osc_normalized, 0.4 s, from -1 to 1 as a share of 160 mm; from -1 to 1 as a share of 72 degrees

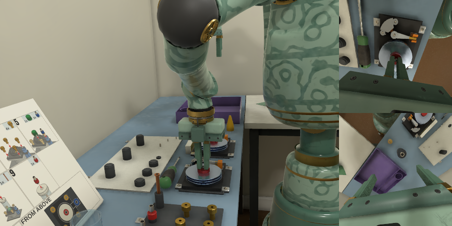R 434 -88 295, -1 2 -100, 15 99 2, 110. L 194 332 48, 0 0 -100, -94 -35 0, 8. Base. Camera -216 918 380, 64 -73 -25, -76 -64 -7

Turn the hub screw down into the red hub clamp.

[0.000, 0.000, 0.000, 0.000, 0.000, 0.000, -1.00, -0.001, 0.000, 0.001, 0.001, 0.000, 0.587, 0.58, 0.000, 0.000, 0.000]
